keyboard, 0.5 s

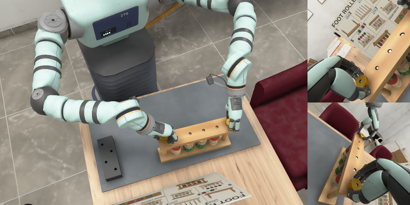R -15 910 395, -1 100 0, 99 1 -12, 25, tips 12 20 104, 18 58 105, 3 59 105. L 211 911 450, 1 100 0, -9 0 100, 26, tips 13 -20 105, 18 -59 106, 3 -59 105. Camera 1077, -5 86 51, 100 5 0

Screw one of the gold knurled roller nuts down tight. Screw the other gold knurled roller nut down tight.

R> s1 q14 x18 thumb 0 10 -3 index 0 -5 -2 middle 1 -1 -1 L> a1 q12 x18 thumb 0 -8 -3 index 0 5 -1 middle 0 3 -1
